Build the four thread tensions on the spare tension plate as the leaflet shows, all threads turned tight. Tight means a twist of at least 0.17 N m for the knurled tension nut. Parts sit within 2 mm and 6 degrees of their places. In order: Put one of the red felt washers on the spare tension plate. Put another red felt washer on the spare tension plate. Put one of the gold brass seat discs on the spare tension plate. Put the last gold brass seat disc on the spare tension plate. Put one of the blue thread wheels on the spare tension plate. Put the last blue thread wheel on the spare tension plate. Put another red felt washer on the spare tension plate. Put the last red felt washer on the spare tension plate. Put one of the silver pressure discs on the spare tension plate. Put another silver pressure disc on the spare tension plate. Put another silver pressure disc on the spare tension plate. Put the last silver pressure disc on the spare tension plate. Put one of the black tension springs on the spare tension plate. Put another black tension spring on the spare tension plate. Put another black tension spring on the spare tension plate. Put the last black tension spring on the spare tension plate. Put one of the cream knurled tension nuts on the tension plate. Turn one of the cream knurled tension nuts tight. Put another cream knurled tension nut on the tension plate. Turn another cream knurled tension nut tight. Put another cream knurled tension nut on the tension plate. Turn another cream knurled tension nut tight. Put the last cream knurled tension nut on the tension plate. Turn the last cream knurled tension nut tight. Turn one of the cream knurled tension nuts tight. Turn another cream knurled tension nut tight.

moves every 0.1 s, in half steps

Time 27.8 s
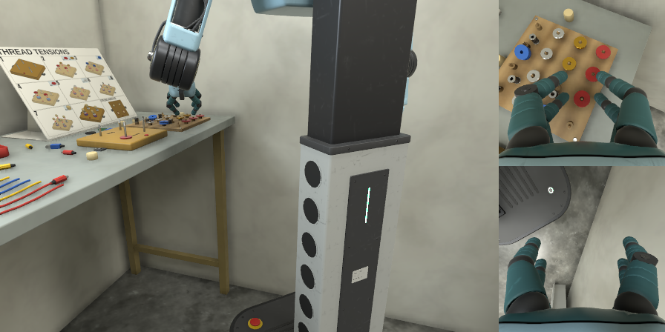C519 R586641507492598520501480598112t519434631i519566631m481566631r481434631e594512486 L441547542494576564600500510039t519528631i519472631m481472631r481528631e458508431

hold
hold
hold
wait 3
L501516498
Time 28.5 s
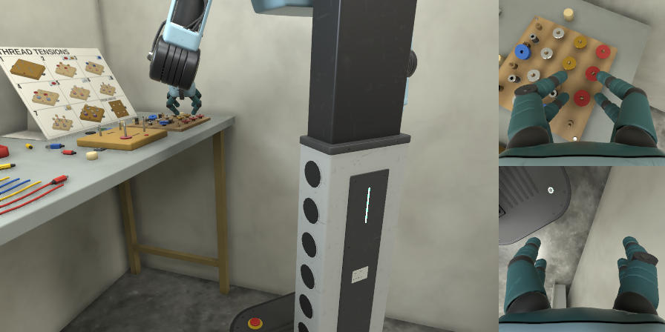C519 R586641507492598520501480598112t519434631i519566631m481566631r481434631e594512486 L441547541494576564600500510039t519528631i519472631m481472631r481528631e458508431

L499530497
L499538497
L501532498
L501520498
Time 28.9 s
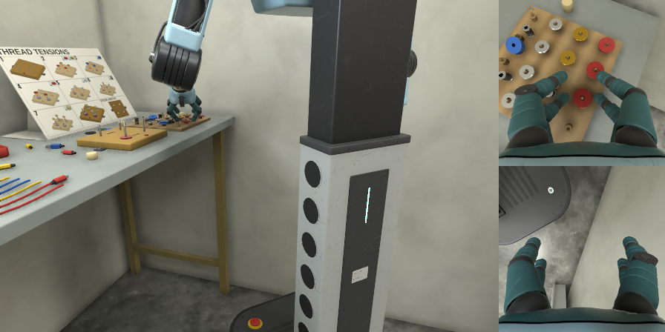C519 R586641507492598520501480598112t519434631i519566631m481566631r481434631e594512486 L441553541494576564600500510039t519528631i519472631m481472631r481528631e459508431

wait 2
L501500498
hold
Lt500495500i500505500m500505500r500496500
L501500498
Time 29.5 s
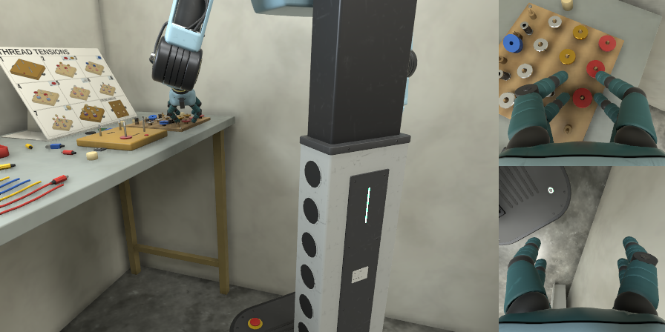C519 R586641507492598520501480598112t519434631i519566631m481566631r481434631e594512486 L441554541494576564600500510035t519525631i519474631m481474631r481526631e459508431

Lt500495500i500505500m500505500
Lt500497500i500504500m500504500r500496500
Lt500497499i500505499m500505499r500496500
Lt500495499i500508498m500508498r500493499
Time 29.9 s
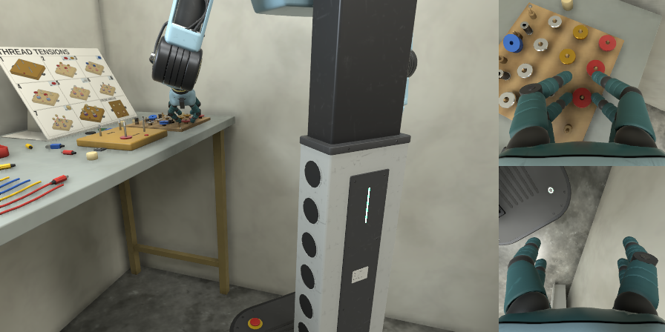C519 R586641507492598520501480598112t519434631i519566631m481566631r481434631e594512486 L441554541494576564600500510025t519521631i519480631m481479631r481522631e459508431

Lt500495498r500493498
L500494500t500501501i500498501m500500501r500499501
L500484500t500503501
L500470500e488496497
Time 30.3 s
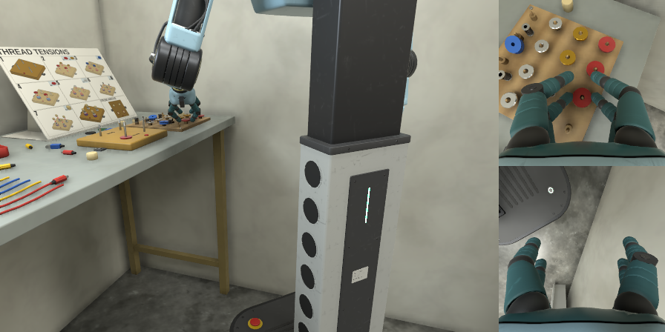C519 R586641507492598520501480598112t519434631i519566631m481566631r481434631e594512486 L441553541494576564600500510024t519520631i519480631m481478631r481523632e459508431

L500456496r500498500
L493436484500496500500
L484422466500490500500r500497499
L468422434500482500500m500501499
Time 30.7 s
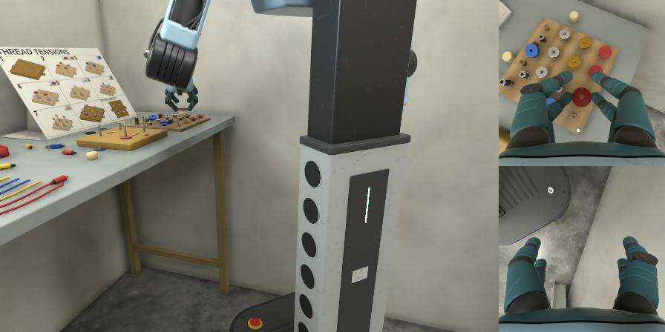C519 R586641507492598520501480598112t519434631i519566631m481566631r481434631e594512486 L439542538491576564599500513025t519521631i519479631m481478632r481522632e457507428

L451432406500474500500m500502499
L440450384500466500500
L436468374500462500500
L434488373500460500500
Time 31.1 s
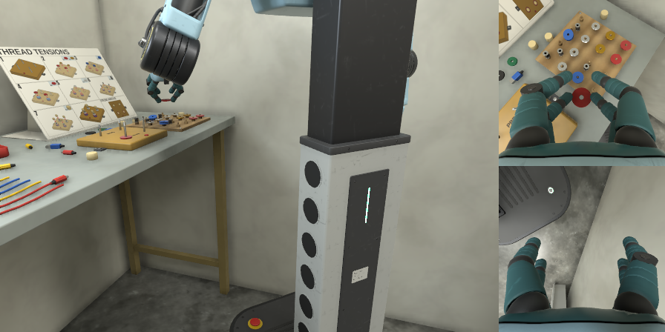C519 R586641507492598520501480598112t519434631i519566631m481566631r481434631e594512486 L428533518480576561595499532025t519521631i519479631m481478631r481521631e459504413

L437502376497460501500e550466417
L442516391497462501500m500503499r500498499e552472434
L452526410497466501500e551478453
Re502500501 L468536440499476502500e541490473
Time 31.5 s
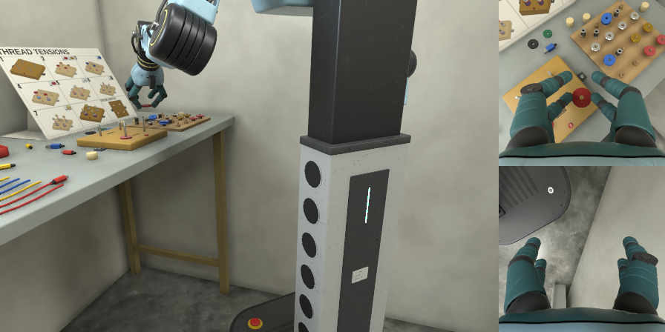C519 R586641507492598521501480598112t519434631i519566631m481566631r481434631e593512486 L418536499467577555586499552025t519521631i519479631m481478631r481521631e468498401

L484538466499486502500
L493528484
Lm500503499
L501504498r500497499
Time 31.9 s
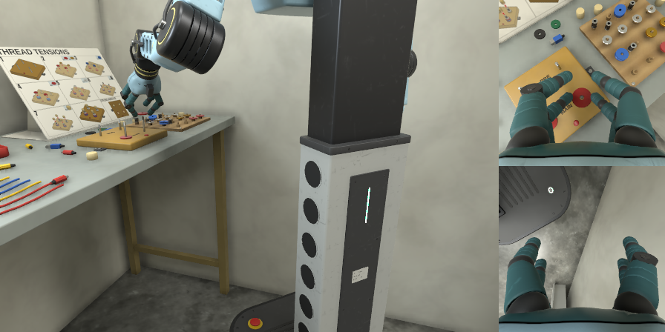C519 R586641507492598520501480598112t519434631i519566631m481566631r481434631e594512486 L417540496465576554584500555025t519521631i519479631m481479631r481522631e471498399

hold
hold
Lm500503500
hold
Lr500497500
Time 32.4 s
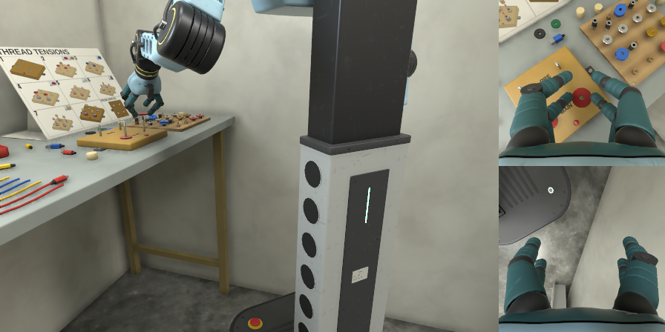C519 R586641507492598520501480598112t519434631i519566631m481566631r481434631e594512486 L417540496464576554583500555025t519521631i519479631m481478631r481521631e472498399

hold
hold
hold
L499502502m500504499r500496499
L499504502
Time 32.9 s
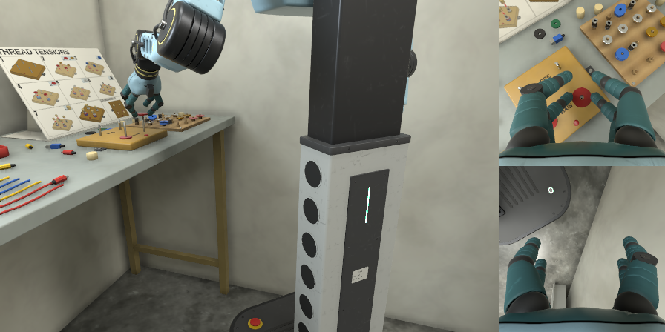C519 R586641507492598520501480598112t519434631i519566631m481566631r481434631e594512486 L417540496464576554583500555025t519521631i519479631m481479631r481521631e472498399

L499506502
L500508500
L500510500
L500510500
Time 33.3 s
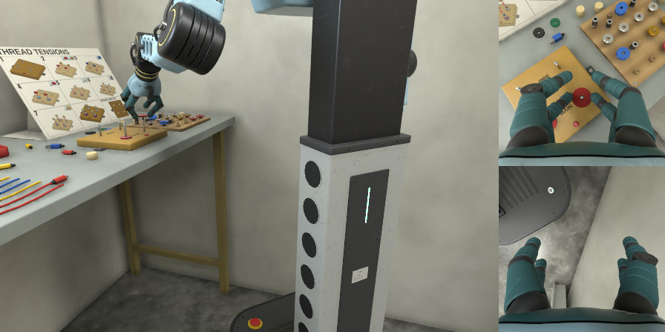C519 R586641507492598520501480598112t519434631i519566631m481566631r481434631e594512486 L417542497464577554583500555025t519521631i519479631m481479631r481521631e472498400

L500512500
L502516501
L502518501
L502520501
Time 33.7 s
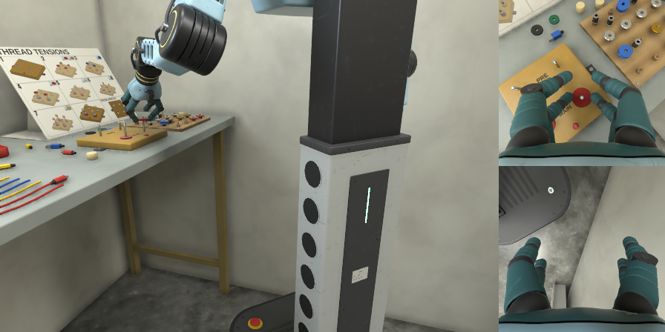C519 R586641507492598520501480598112t519434631i519566631m481566631r481434631e594512486 L416545497464576554583500555025t519521631i519479631m481479631r481521631e472499400

L500524500m500504498
L501526498
L501524498
L502518501m500504499
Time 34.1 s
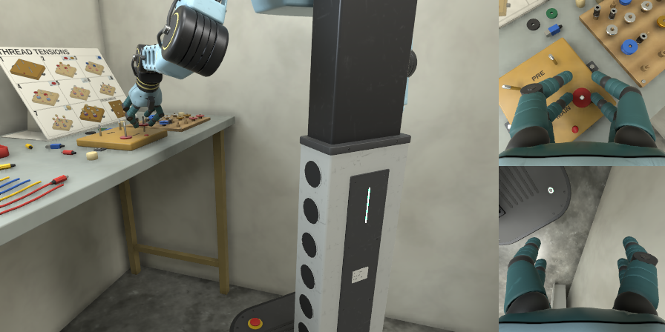C519 R586641507492598520501480598112t519434631i519566631m481566631r481434631e594512486 L416549497464576554584500555025t519521631i519479631m481479631r481521631e473499401

L500514500
L500512500r500495498
hold
hold
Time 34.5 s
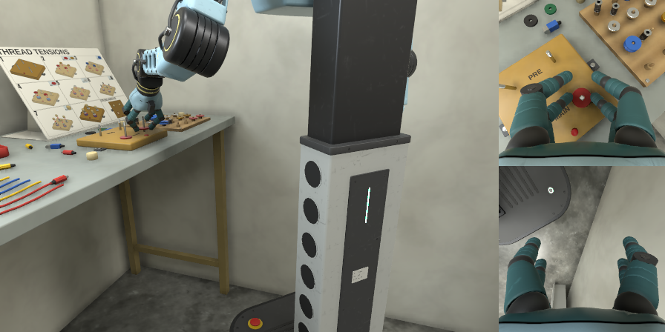C519 R586641507492598520501480598112t519434631i519566631m481566631r481434631e594512486 L416551497464576554583500555025t519521631i519479631m481479631r481521631e473500401

Lr500496499
hold
hold
Lt500507500i500493500m500497500r500503500
L502498501m500496500r500505500
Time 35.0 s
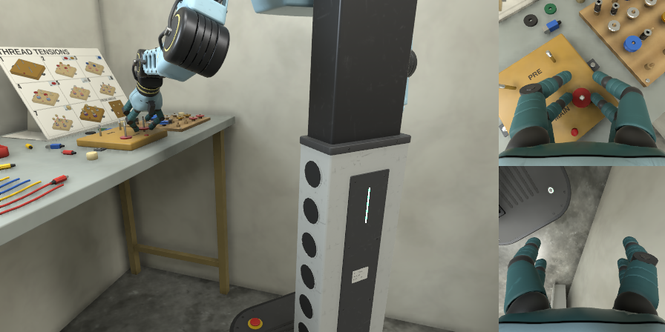C519 R586641507492598520501480598112t519434631i519566631m481566631r481434631e594512486 L416551497464576554583500555032t519524631i519476631m481477631r481522631e473500401

Lm500495500r500506500
L500492500m500496500r500505500
L500474500
L502452501
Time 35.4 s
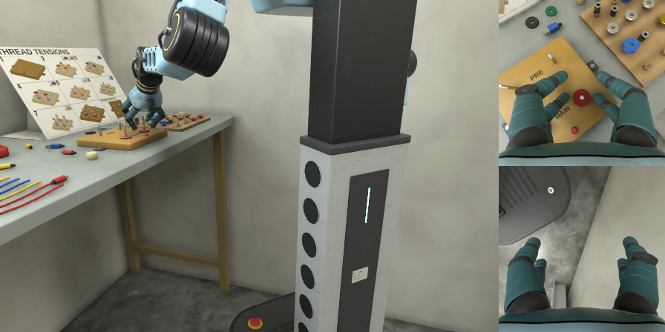C519 R586641507492598520501480598112t519434631i519566631m481566631r481434631e594512486 L416549497464576554583500555039t519528631i519472631m481473631r481527631e473499401

L504426512500498500500e485498500
L509412532e478510517
L517424571500494500500e473534558
L526448609500492500500
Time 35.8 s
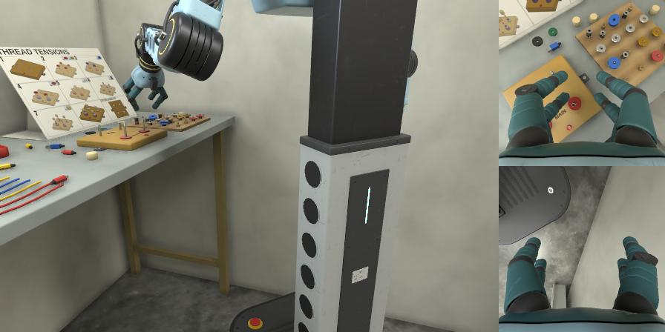C519 R586641507492598521501479598112t519434631i519566631m481566631r481434631e594512486 L418535504463577553582500557039t519528631i519472631m481473631r481528631e470501404

L530472637500488500500
L533488646500486500500
L534500647500486500500
L538508644502486501500e508522643
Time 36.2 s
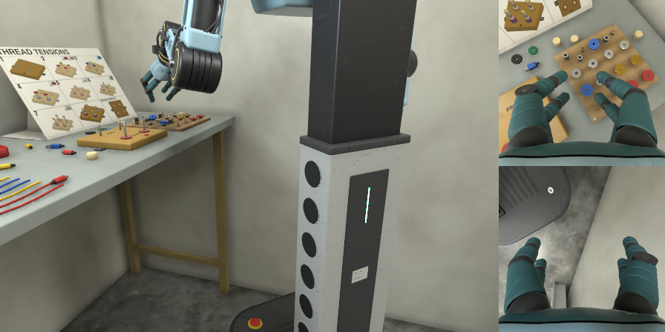C519 R586641507492598520501480598112t519434631i519566631m481566631r481434631e594512486 L424534529459577549577500564039t519528631i519472631m481473631r481528631e469511429

L537520639502486501500e511508636
L534530632502486501500
L529544612503488499500
L525552589503490499500
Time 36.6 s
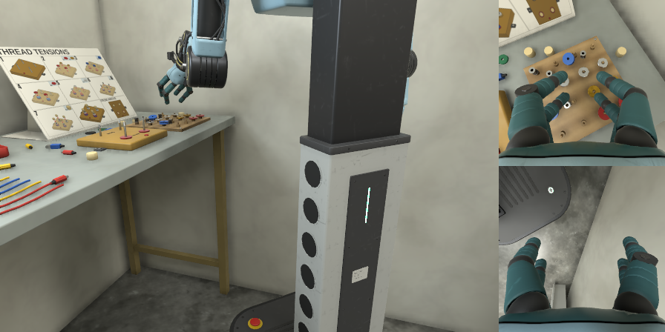C519 R586641507492598520501480598112t519434631i519566631m481566631r481434631e594512486 L429540552455577545571500570039t519528631i519472631m481473631r481528631e471511452

L517552556
L511546528
L505532509
hold
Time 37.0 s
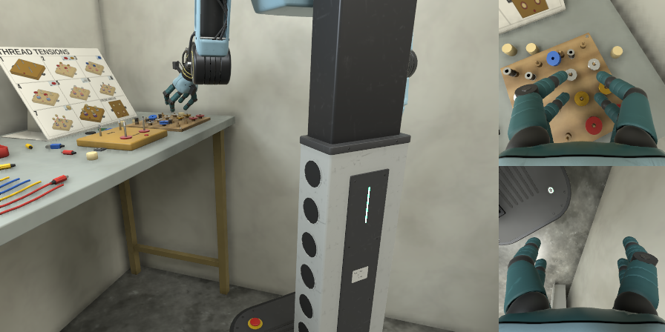C519 R586641507492598520501480598112t519434631i519566631m481566631r481434631e594512486 L431547558454577545570500571039t519528631i519472631m481473631r481528631e473510459

L501506498500500500500
hold
hold
hold
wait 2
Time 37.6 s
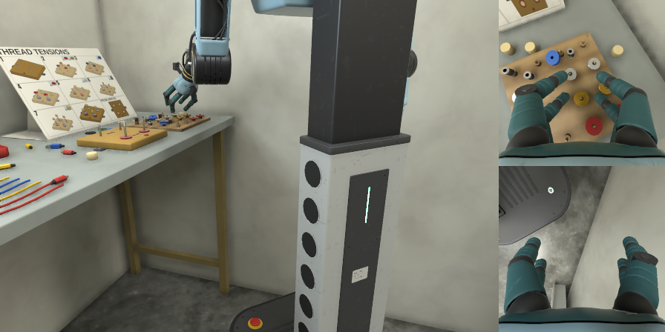C519 R586641507492598520501480598112t519434631i519566631m481566631r481434631e594512486 L431547558454577545570500572039t519528631i519472631m481473631r481528631e473510459

L500514496t500499500i500502500
L500528494t500496499i500507498m500506499r500494499
L500536494t500499500i500501500m500500501r500500501
L502532494r500500501
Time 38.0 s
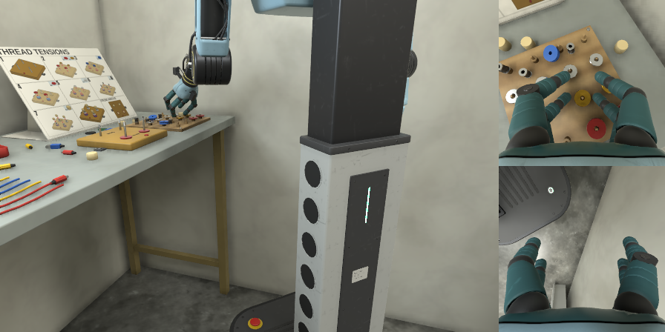C519 R586641507492598520501480598112t519434631i519566631m481566631r481434631e594512486 L431552557454577545570500572034t519526631i519475631m481475631r481526631e473510458

L501520496m500498501
L501510496
hold
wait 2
L500500500t500495500i500505500m500506500r500494500
